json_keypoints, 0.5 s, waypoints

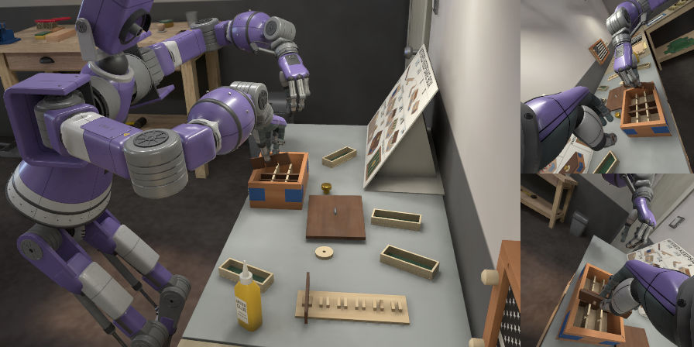R 445 40 985, 2 6 -100, 22 97 6, 0, tips 16 41 124, 24 55 126, 6 55 126, -10 43 56. L 478 237 1043, 8 -15 -99, -49 86 -17, 22, tips 15 -29 124, 24 -65 125, 6 -66 125, -10 -40 66. Base. Camera 688 -1031 1507, -22 86 -46, 98 21 -6
{"right": {"points": [443.2, 32.8, 1104.7, 442.9, 30.6, 984.3, 447.4, 50.1, 985.6], "thumb": [15.8, 40.6, 124.5], "index": [24.4, 55.4, 125.6], "middle": [5.7, 55.5, 125.7], "ring": [-10.0, 42.8, 55.5]}, "left": {"points": [467.7, 254.6, 1161.6, 467.8, 254.5, 1039.8, 488.1, 218.8, 1047.0], "thumb": [15.1, -28.8, 124.0], "index": [23.5, -65.4, 125.3], "middle": [6.0, -65.6, 124.8], "ring": [-9.8, -40.0, 66.3]}, "base": [0.0, 0.0, 0.000]}

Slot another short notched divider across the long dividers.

{"right": {"points": [442.6, 33.0, 1096.3, 442.5, 30.5, 975.9, 446.9, 49.9, 977.2], "thumb": [16.1, 58.2, 117.6], "index": [22.0, 46.6, 121.5], "middle": [5.4, 47.4, 122.1], "ring": [-10.0, 42.4, 55.7]}, "left": {"points": [467.9, 254.6, 1161.4, 467.8, 254.6, 1039.6, 488.3, 218.7, 1046.8], "thumb": [15.2, -29.0, 124.0], "index": [23.3, -66.2, 125.2], "middle": [5.9, -65.2, 125.3], "ring": [-9.8, -40.7, 65.8]}, "base": [-0.1, 0.1, 0.000]}
